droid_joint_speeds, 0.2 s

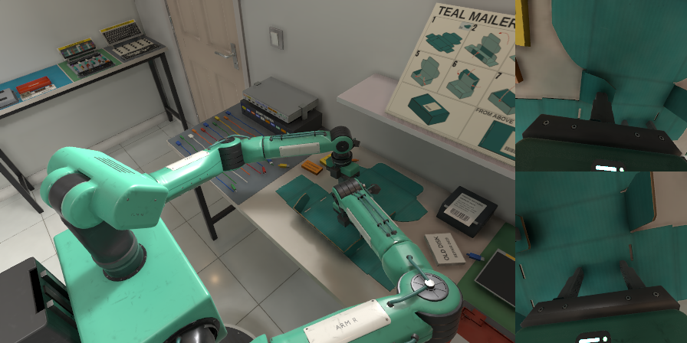R joints 92 21 -105 87 79 -71 70, 668 -53 15, 24 0 -97, 0 -100 0, 70. L joints 77 14 -72 57 78 -89 41, 754 72 38, 0 -16 -99, 2 -99 16, 0. Torso joints 590. Base. Camera 116 -423 895, 37 63 -69, 80 -59 -10

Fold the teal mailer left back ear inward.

[0.00, 0.00, 0.00, 0.00, 0.00, 0.00, 0.00, 0.36, -0.06, -0.04, -0.01, -0.10, -0.05, 0.08, -0.07, 1.00, 0.000, 0.000, 0.000, 0.00]
